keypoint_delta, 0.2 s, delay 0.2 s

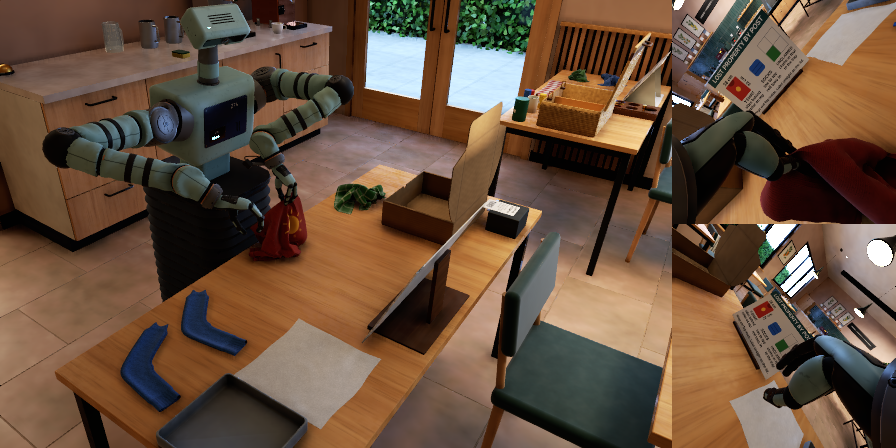R -200 707 1187, 33 94 -3, 94 -33 -7, 29, tips 13 19 105, 18 60 106, 4 60 105. L -136 787 1493, -1 100 1, -83 -2 56, 1, tips 13 -27 104, 18 -41 105, 3 -40 105. Base. Camera 968, 1 50 87, 100 -2 0

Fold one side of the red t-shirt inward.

R499500500505498500497501500t500500500i500500500m500501500 L537544482495499503488500508t505464481i496525485m501512493 B500500500
